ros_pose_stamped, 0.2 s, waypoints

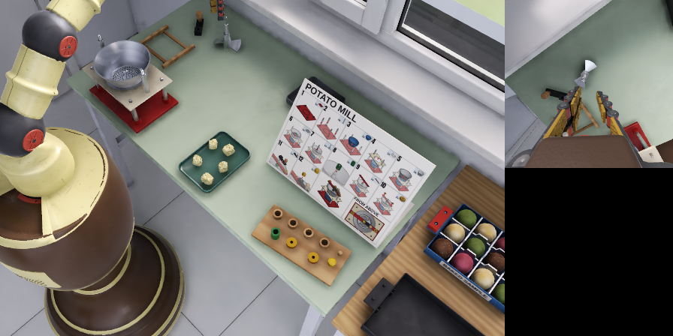R 794 -191 174, -2 1 -100, -81 -58 1, 32. Base. Camera -400 -725 1254, 50 17 -85, 33 -94 0
pose: {position: {x: 0.7942, y: -0.1908, z: 0.1739}, orientation: {x: 0.889, y: -0.458, z: -0.010, w: 0.000}}
gripper: {position: 0.0322}
base: {forward: 0.0000, left: 0.0000, turn_left: 0.000}

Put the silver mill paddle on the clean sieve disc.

pose: {position: {x: 0.8186, y: -0.2044, z: 0.1664}, orientation: {x: 0.868, y: -0.496, z: -0.005, w: 0.000}}
base: {forward: 0.0002, left: 0.0002, turn_left: 0.000}
